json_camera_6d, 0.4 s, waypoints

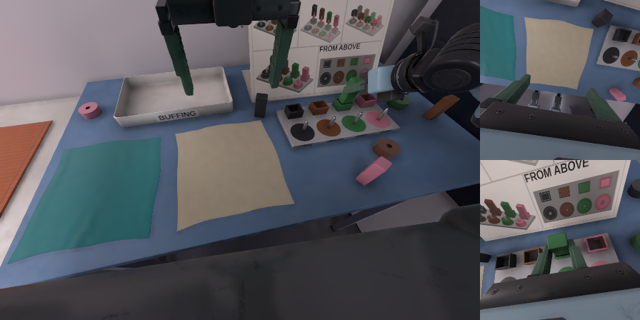R 312 -193 462, -15 -20 97, 98 -17 12, 31. L -11 -111 237, 0 55 84, 99 -12 7, 110. Base. Camera 363, 0 -55 -84
{"right": {"position": [0.312, -0.193, 0.462], "rotation": [-0.143, -0.966, -0.217, 0.978, -0.172, 0.120], "gripper": 0.031}, "left": {"position": [-0.011, -0.111, 0.237], "rotation": [-0.137, -0.830, 0.541, 0.991, -0.115, 0.074], "gripper": 0.110}, "base": [0.000, 0.000, 0.000]}

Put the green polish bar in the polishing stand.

{"right": {"position": [0.312, -0.181, 0.480], "rotation": [-0.143, -0.966, -0.217, 0.978, -0.171, 0.121], "gripper": 0.000}, "left": {"position": [-0.011, -0.111, 0.237], "rotation": [-0.137, -0.829, 0.541, 0.991, -0.115, 0.074], "gripper": 0.110}, "base": [0.000, 0.000, 0.000]}
